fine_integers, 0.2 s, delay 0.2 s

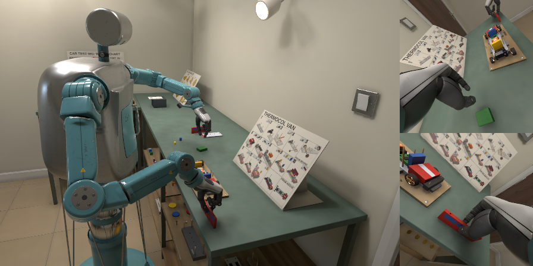R 438 -265 39, 0 0 -100, 97 23 0, 0, tips 15 37 124, 17 55 125, 6 43 71. L 446 268 112, 0 0 -100, -70 72 0, 8, tips 15 -30 124, 15 -63 126, 6 -44 74. Base. Camera 346 -1025 600, 6 94 -35, 100 -5 4
43792,-26515,3912,19499,24567,8,0,1501,3729,12412,1655,5500,12523,613,4340,7119,44633,26807,11225,-11809,29101,12,847,1483,-3018,12402,1509,-6349,12565,622,-4380,7378,0,0,0

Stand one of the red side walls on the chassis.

44053,-22920,9171,19382,24660,19,17,1599,4794,12082,1804,4498,12139,615,4347,6734,44636,26802,11249,-11816,29102,-8,824,1469,-3034,12399,1460,-6365,12545,661,-4385,7340,3,-25,1
